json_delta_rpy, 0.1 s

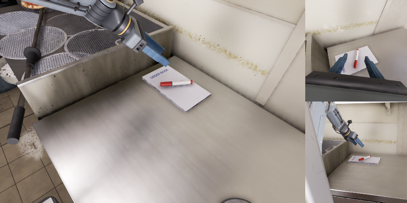R 881 14 154, 65 -33 -68, -49 -87 -4, 70. Camera 441 -428 545, 47 52 -71, 76 -65 3

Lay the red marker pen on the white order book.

{"done": true}
